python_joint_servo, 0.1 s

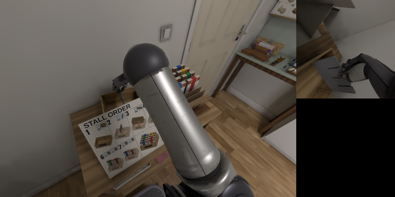R joints 130 -8 -23 82 78 -66 -144, 588 -125 198, 33 6 -94, 7 99 8, 0, tips 13 33 104, 20 45 106, 5 45 105, -8 35 48. Torso joints 820. Base. Head -29 49. Camera 120 -39 650, 58 -32 -75, -48 -88 0
arm.servo_j([2.262, -0.133, -0.394, 1.425, 1.363, -1.159, -2.515])
arm.gripper.move(0.000)
arm.move_thumb(0.013, 0.033, 0.104)
arm.move_index(0.020, 0.045, 0.106)
arm.move_middle(0.005, 0.045, 0.105)
arm.move_ring(-0.008, 0.035, 0.048)
torso.move(0.820)
base.move(0.000, 0.000, 0.000)
head.move(-0.500, 0.849)

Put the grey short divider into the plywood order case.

arm.servo_j([2.237, -0.139, -0.405, 1.414, 1.377, -1.163, -2.520])
arm.move_thumb(0.013, 0.040, 0.102)
arm.move_index(0.019, 0.041, 0.104)
arm.move_middle(0.005, 0.043, 0.104)
